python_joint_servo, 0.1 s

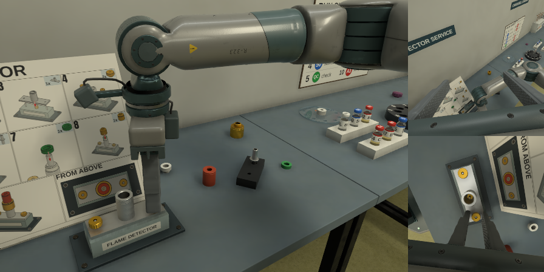R joints 85 18 -91 90 -95 88 10, 624 -32 62, 0 0 -100, 89 -46 0, 29. L joints 107 30 -45 112 -94 91 46, 555 40 590, 60 -58 -55, -67 -74 6, 128. Torso joints 708. Camera 238 143 402, 72 -52 -46, -57 -82 3
right.servo_j([1.488, 0.318, -1.583, 1.577, -1.651, 1.534, 0.171])
right.gripper.move(0.029)
left.servo_j([1.866, 0.528, -0.787, 1.956, -1.637, 1.589, 0.800])
left.gripper.move(0.128)
torso.move(0.708)

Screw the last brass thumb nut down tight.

right.servo_j([1.498, 0.317, -1.597, 1.577, -1.643, 1.525, -0.455])
